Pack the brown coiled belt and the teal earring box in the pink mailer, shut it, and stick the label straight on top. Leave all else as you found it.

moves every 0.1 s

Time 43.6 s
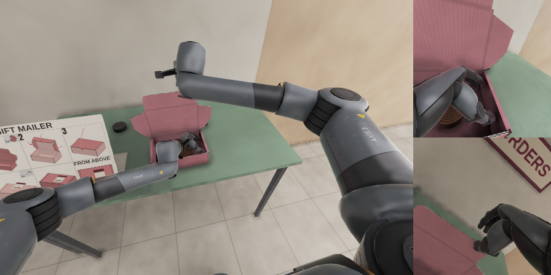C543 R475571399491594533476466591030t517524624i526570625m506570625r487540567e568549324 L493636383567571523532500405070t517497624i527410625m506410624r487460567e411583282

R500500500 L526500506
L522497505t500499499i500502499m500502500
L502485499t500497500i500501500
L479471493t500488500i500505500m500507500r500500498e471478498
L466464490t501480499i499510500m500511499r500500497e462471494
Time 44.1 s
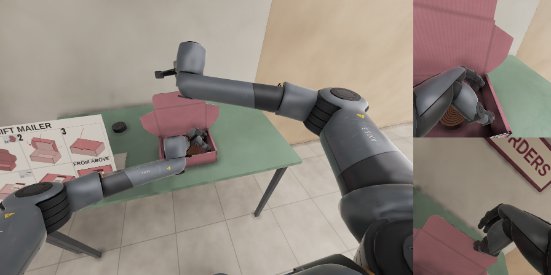C544 R475571399491594533476466591030t517524624i526570625m506570625r487540567e567549323 L497630383567571523533500405063t517493624i527412625m506413624r487460566e412580284

R498499499 L463464490500499500500t501483499r500500497e463470490
L463466491500498500500t500504500i500501500m500499500r500500502
L463468491499498500500t499508500i500499500m500498501
L462470492499497500500
L460471493500496500500t499500500i500503500m500503500e473474482
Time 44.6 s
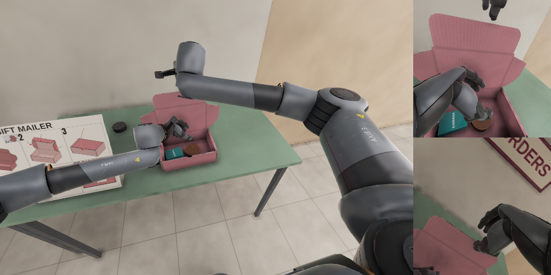C543 R475571399491594533476466591030t517524624i526570625m506570625r487540567e568549323 L478612379566571526537500407051t517487623i527419625m506419624r487460567e394566277

L458472493500495500500t500495500i500502500m500502500r500500499e475475480
L458472493500495500500t500497500i500502500m500502500r500501500e477475478
L458472493500495500500t501497500i500501500e479474477
L459473493500495500500t501493499i500505499m500504499r500500498
L459473493499495500500t500497500i500505500m500505500r500499500
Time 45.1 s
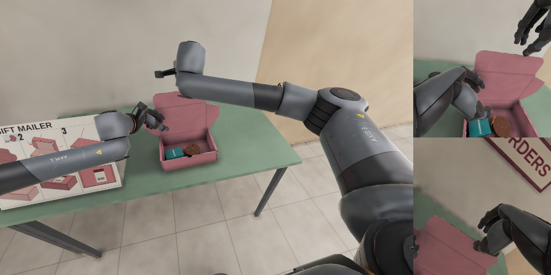C543 R475571399491594533476466591030t517524624i526570625m506570625r487540567e568549324 L455597375563570533546500411043t517482623i526422624m506422624r487460566e382552265

L460474495499495500500t500498500i500502500m500502500
L465477503500496500500t500493499i500504500m500504499r500500499
L471482513500497500500t500497500i500503500m500503500r500500501
L478490527i500504501m500504501e506490511
L485498536t500500501i500503500m500503501r500500501e513494523
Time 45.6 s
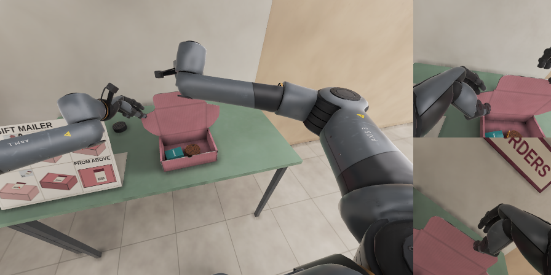C543 R475571399491594533476465591030t517524624i526570625m506570625r487540567e568549324 L437587380561570536551500414032t517476623i526428625m506428624r487460567e380544261

L492509532t500500501i500501500m500501500
L496518520t500492499i500504499m500503499r500500498
L498514509t500499500i500501500m500501500r500501500
Lt500493498i500504499m500504499r500500499
Lt500503500i500499500m500500501r500500501
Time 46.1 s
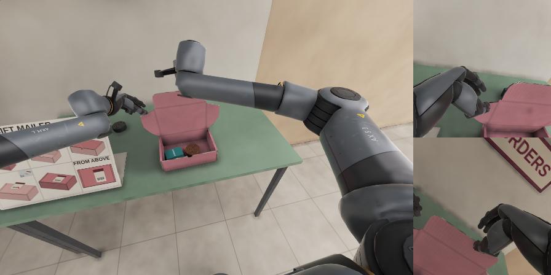C543 R475570399491594533476466591030t517524624i526570625m506570625r487540567e568549324 L435591390561571536551500414024t517472623i525432624m506431624r487460566e384546268

L500501499t500503501
R501502500t500502500i500498500m500498500 L500501500
R499508500t500506499r500500499
R497514499500499500500t500504500i500498500m500498500r500500499
R496517499t500502500
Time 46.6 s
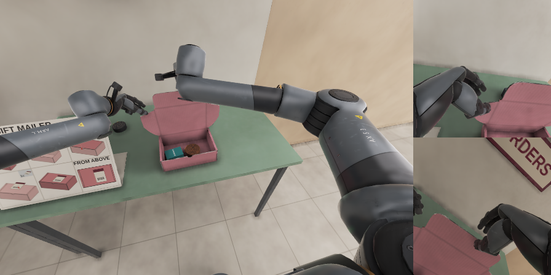C543 R475574399491594533475466591024t517528623i525568625m506568625r487540566e568551324 L435591390561571536551500414028t517475624i526431624m506431625r487460567e384546268

R496517499500499500500t500505499i500497499m500497499r500500499
R496518500500499500500t500502500i500495500m500495500r500500501e500505499
R496516500500499500500t500503499i500498499m500498499r500500501
R498510499t500499500i500500501m500499500
Rt499500500i500500501
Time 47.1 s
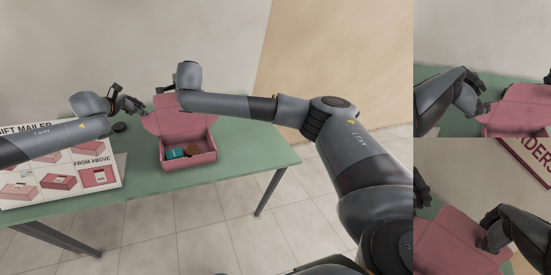C543 R473582399491594533474466590017t517531623i525565624m506564624r487540567e567554323 L435592390561571536551500414028t517475624i526431624m506431625r487460567e384546268

R500500500t500505499i500497500m500497500r500500498
Rt500502501i500496500m500496501r500499500
Rt500502501i499494500r500500501
Rt500502501m500496500r500500501
Rt500504500i499494500m500494500
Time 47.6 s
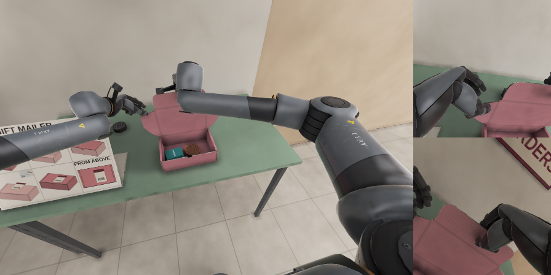C543 R473583399490594533474466590010t517534624i525559625m506560625r487540567e567554323 L435592390561571536551500414028t517475624i526431624m506431625r487460567e384546268

Rt500505500i499494500
Rt500505500i499493500m500495500
R501500499501500500500t500505500m500495500
R502502493506500502500t500504499i500496498m500498499
R504506486513500504500t501511496i499493497m500497498r500500497
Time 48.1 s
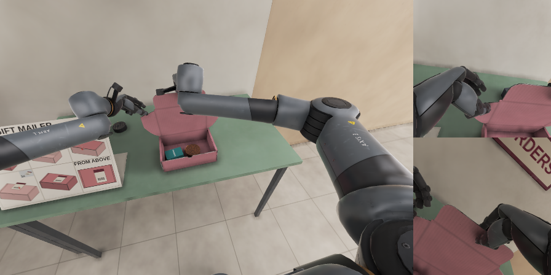C543 R473582398490593536474462589001t517537625i524554626m506553625r487540567e569555323 L435592390561571536551500414028t517475624i526431624m506431625r487460567e384546268

R504509486516500505500t502517493i499491496m500495496
R503511489518499505500m500493496r500500497
R502513492518499505500t502514494i499491496r500500497
R501516495518500505500t502513495r500500497e508522492
R500519497518500505500i499490496r500500497e504522493
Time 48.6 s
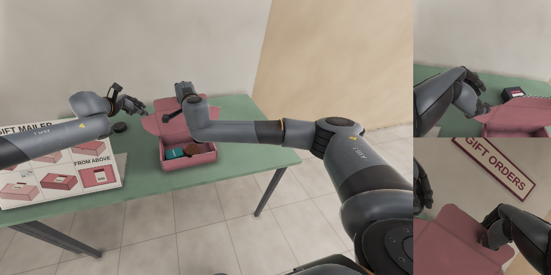C543 R474584393482574564480433571000t516540623i524555625m506555624r487540562e575566320 L435592390561571536551500414028t517475624i526431624m506431625r487460567e384546269

R500521498518499505500e502524492
R500524499518499505500r500500497e499525492
R499525499518499505500e495522494
R498527500518499505500e492521495 L499502502
R498525501517499505500t502511496i499489496r500501499e489518496
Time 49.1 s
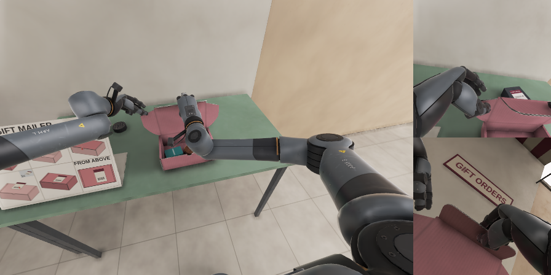C543 R474590392476545586488411544000t516542622i524556625m506556625r487540558e574576316 L435592390561571536551500414028t517475624i526431624m506431625r487460567e383546268

R498524501517499505500e485517497
R497523502517499505500e481515499
R497524504516499505500i499490496m500492497r500501499 L499501501
R496521504513499504500t502510497i499492498m500494498
R498508499502499500500t501504499i500497499m500498499
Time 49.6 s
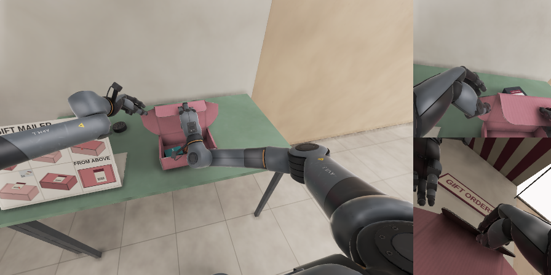C543 R474598394473514595497401514000t516540623i524556626m506557625r487542557e565584315 L435592390561571536551500414028t517475624i526431624m506431625r487460567e384546268

R500494493490500496500t500500499i500500499m500499500r500499501
R501483491485500495500t500499500i500500499m500500499
R502480491485500496500t500501499i500499499m500498499
R503480490487500496500t500500499i500499500m500500499 L501500500
R504481487490500497500t500497500i500503500m500503500e517488499
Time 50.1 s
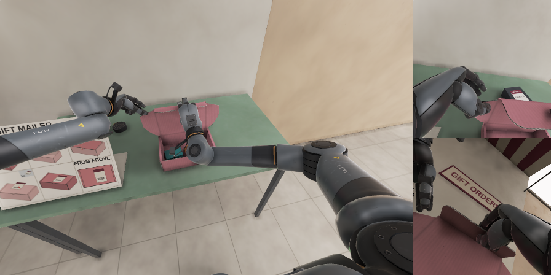C543 R475591389474536590490407534002t516539622i524557625m506557625r487541558e575580314 L435592390561571536551500414028t517475624i526431624m506431625r487460567e384546268

R506484482494500499500t500488501i501511500m500510500r500500503e515490498
R509487479497500500500t500486501i501512499m500512500r500499505
R515491483495500502500m500508500r500499506
R521493490492499504500i500503500r500500505
R527495498488498506500r500500504
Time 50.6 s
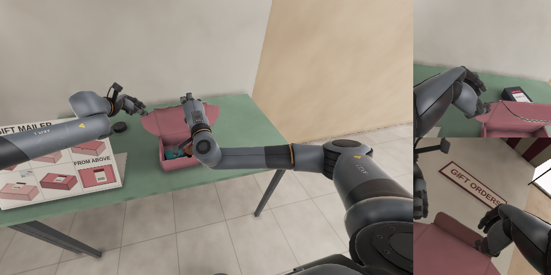C543 R482585380472546585491411545028t516525623i526569624m506569624r487540564e585576311 L435592390561571536551500414028t517475624i526431624m506431625r487460567e384546268

R532497504485498507500e532483486
R534498506484498508500e532479485
R534498506484498508500e530478483
R534499507483498508500e529476481
R533499507483498508500e525475481
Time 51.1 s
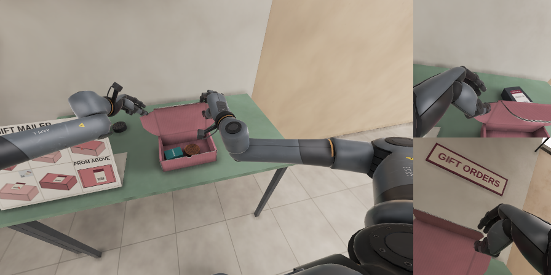C543 R499585382461564567501428569028t516525623i526569625m506569624r487540566e602565302 L435592390561571536551500414028t517475624i526431624m506431625r487460567e384546268

R531499509484498508500e521476482
R527500512484498508500e515476486
R522500516483498508500
R518500520483498508500
R513500524483498507500
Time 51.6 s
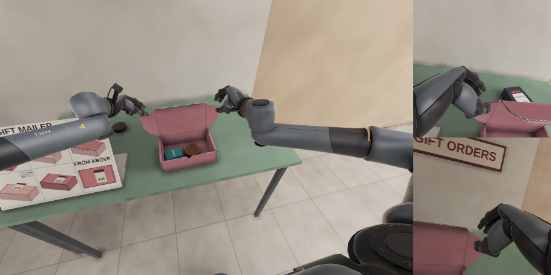C543 R512585389448574543507454588028t516525623i526569625m506569624r487540566e609554296 L435593390561571536551500414028t517475624i526431624m506431625r487460567e384547268

R509501527484498507500
R504501530484498508500
R501503531483498508500
R500505530483498507500
R498508526484499507500
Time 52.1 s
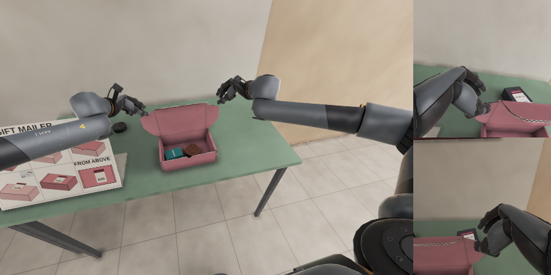C543 R514587404435574517507484598028t516525623i526569625m506569624r487540566e603546303 L435593390561571536551500414028t517475624i526431624m506431625r487460567e384547268

R495515518487499506500
R493522510490499504500e483495514
R495517504494500502500e490498508
Re497502503
hold
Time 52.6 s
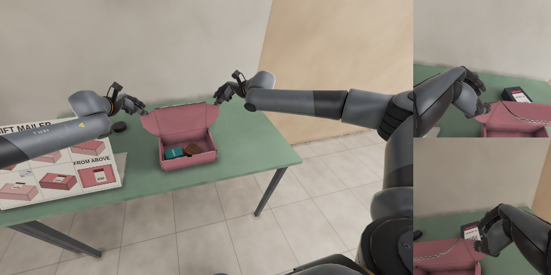C544 R511593409429571505507500600028t516525623i526569625m506569624r487540566e596543309 L435592390561571536551500414028t517475624i526431624m506431625r487460567e384546268

R500500499500500500500 L500500499
hold
hold
hold
R500500499
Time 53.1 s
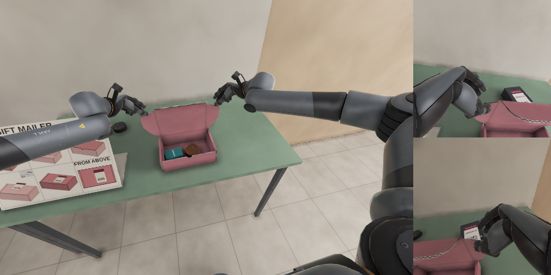C544 R511593409429571505507500600028t516525623i526569625m506569624r487540566e596544309 L435592390561571536551500414028t517475624i526431624m506431625r487460567e384547268

R500501499t501501501i500499500m500499500 L498501498500499500500i500501501m500501500
R500504498 L493505494500498500500
R499509498t501501500i500498500 L492511494t500498499i500501500
R498515499t500506499i500496499m500497499r500500499 L496517497500499500500t500494499i500502499m500503499r500500499
R497519501t500503500i500497500m500498500r500501500 L501520501t500497500i500504500r500501500
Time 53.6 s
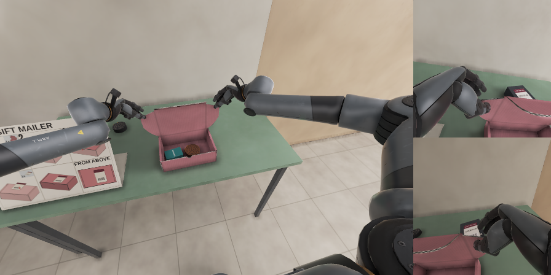C543 R511597408429571505507500600024t517527623i525567625m506567624r487540566e596546310 L433597388560571537553500415024t517473623i525432625m506432625r487460567e383550266

R498521502t500505499i500497499m500498499 L502522502t500496499i500503499m500503499r500500499
R498521501t501513496i499493498m500494498r500501498 L502521502t501488497i499507499m500507498r500500498
R498521500t500499500i500500501m500499500r500500501 L502521501t500500501i500501500m500501500r500499500
R498516500t501507498i500497499m500497499r500500499 L501516501t501492498i500505499m500503499r500500499
Rt499495502i500502501m500501502r500499501 Lt499505502i500499501m500499502r500500502
